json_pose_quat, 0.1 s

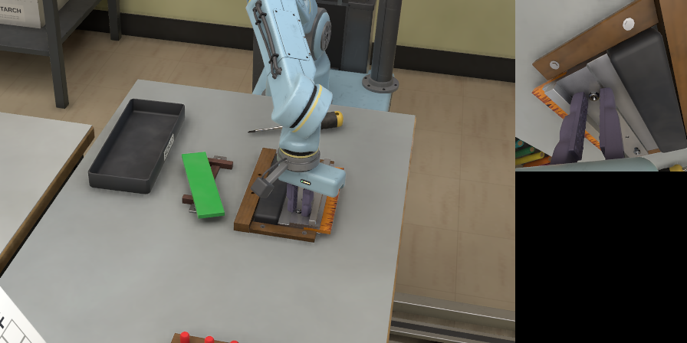R 652 97 31, 0 0 -100, -27 -96 0, 14. Camera 1795 258 903, -80 -16 -57, -21 98 3
{"arm": {"position": [0.652, 0.097, 0.031], "rotation": [0.000, -0.991, 0.137, 0.000], "gripper": 0.014}}

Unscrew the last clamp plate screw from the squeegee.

{"arm": {"position": [0.650, 0.099, 0.031], "rotation": [0.000, -0.937, 0.349, 0.000]}}
